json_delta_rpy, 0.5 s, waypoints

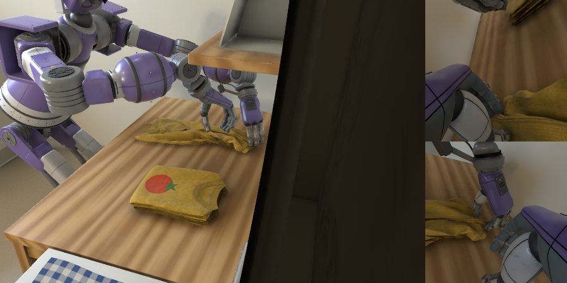R 616 -112 122, 0 0 -100, 77 64 0, 34, tips 15 22 124, 21 71 126, 4 71 125, -13 72 122. L 705 8 31, 17 7 -98, -41 91 -1, 25, tips 15 -26 124, 21 -66 126, 4 -67 125, -13 -68 121. Base. Camera 866 -1011 592, -24 84 -49, 96 29 3

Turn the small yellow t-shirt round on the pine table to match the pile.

{"right": {"thumb": {"thumb_x": 0.1, "thumb_y": -0.1, "thumb_z": 0.0}, "index": {"index_x": 0.0, "index_y": -0.2, "index_z": -0.1}, "middle": {"middle_x": 0.0, "middle_y": -0.8, "middle_z": -0.5}, "ring": {"ring_x": 0.0, "ring_y": -0.1, "ring_z": 0.0}}, "left": {"position": {"x": -0.8, "y": 1.9, "z": 0.1}, "grip": 0.09, "thumb": {"thumb_x": 0.1, "thumb_y": -8.1, "thumb_z": 0.0}, "index": {"index_x": 0.0, "index_y": 11.0, "index_z": 0.1}, "middle": {"middle_x": 0.0, "middle_y": 9.2, "middle_z": 0.1}, "ring": {"ring_x": 0.0, "ring_y": 9.3, "ring_z": 0.0}}, "base": {"forward": 0.1, "left": -0.2, "turn_left": 0.0}}
